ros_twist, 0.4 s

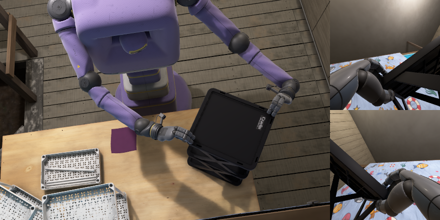R 623 180 392, 51 80 -30, 15 26 95, 24, tips 17 20 105, 26 59 107, 7 59 107. L 562 511 382, 75 -65 -13, -11 7 -99, 32, tips 17 -21 105, 26 -69 106, 7 -69 106. Camera 977 131 1628, -37 -2 -93, 12 99 -7

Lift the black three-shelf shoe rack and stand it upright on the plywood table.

right_twist: {linear: {x: 0.000, y: 0.000, z: 0.000}, angular: {x: 0.00, y: 0.00, z: 0.00}}
right_gripper: {position: 0.021}
right_thumb: {thumb_x: 0.000, thumb_y: -0.002, thumb_z: 0.000}
right_index: {index_x: 0.000, index_y: 0.002, index_z: 0.001}
right_middle: {middle_x: 0.000, middle_y: -0.004, middle_z: 0.001}
left_twist: {linear: {x: 0.000, y: 0.000, z: 0.000}, angular: {x: 0.00, y: 0.00, z: 0.00}}
left_gripper: {position: 0.027}
left_thumb: {thumb_x: 0.000, thumb_y: -0.007, thumb_z: 0.000}
left_index: {index_x: 0.000, index_y: 0.000, index_z: 0.000}
left_middle: {middle_x: 0.000, middle_y: 0.000, middle_z: 0.000}
